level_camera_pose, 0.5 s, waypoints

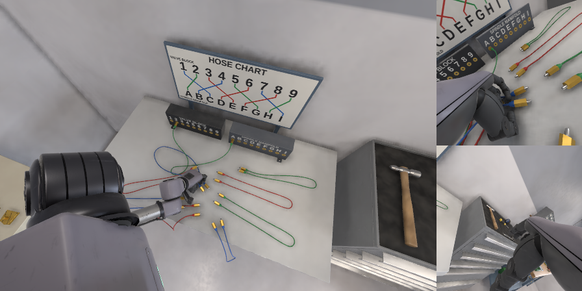R 364 600 -222, 50 86 9, 67 -44 59, 96, tips 15 -12 123, 26 105 124, 5 106 125, -16 106 122, -40 102 103. L -96 894 249, 10 99 -7, -56 0 -83, 13, tips 16 -27 109, 23 -66 110, 5 -44 74, -11 -40 66, -27 -38 60. Base. Head 62 62. Camera 896, 0 88 47, 100 0 0
R591650195550586509567456559096t500500500i500500500m500500500r500500500l500500500 L476724312510599493444500417013t500500500i500500500m500500500r500500500l500500500 B500500500 E500500

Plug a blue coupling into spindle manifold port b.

L478725311510599493444500417012t499500499r500500499l500500498
